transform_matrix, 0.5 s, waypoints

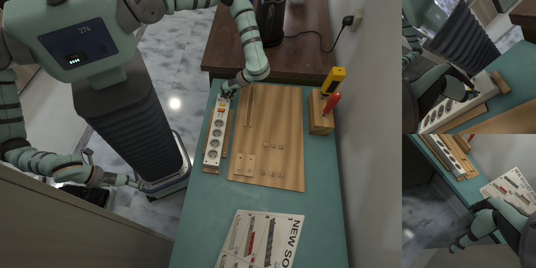R 438 -50 109, 0 0 -100, 47 88 0, 81, tips 13 -10 103, 18 89 104, 3 90 105. L 217 439 75, -2 -4 -100, 40 91 -5, 1, tips 12 -29 104, 13 -48 105, 5 -37 61. Base. Camera 769 163 819, -50 12 -86, 38 92 -9
right matrix: -0.882 0.471 0.002 0.438 0.471 0.882 0.001 -0.050 -0.001 0.001 -1.000 0.109; gripper: 0.081; thumb: 0.013 -0.010 0.103; index: 0.018 0.089 0.104; middle: 0.003 0.090 0.105
left matrix: -0.916 0.401 -0.016 0.217 0.402 0.915 -0.044 0.439 -0.003 -0.047 -0.999 0.075; gripper: 0.001; thumb: 0.012 -0.029 0.104; index: 0.013 -0.048 0.105; middle: 0.005 -0.037 0.061
base: 0.000 0.000 0.000

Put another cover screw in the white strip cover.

right matrix: -0.882 0.471 0.001 0.439 0.471 0.882 0.001 -0.050 -0.001 0.002 -1.000 0.109
left matrix: -0.916 0.402 -0.016 0.217 0.402 0.915 -0.044 0.439 -0.003 -0.047 -0.999 0.071; gripper: 0.000; thumb: 0.013 -0.031 0.104; index: 0.013 -0.047 0.105
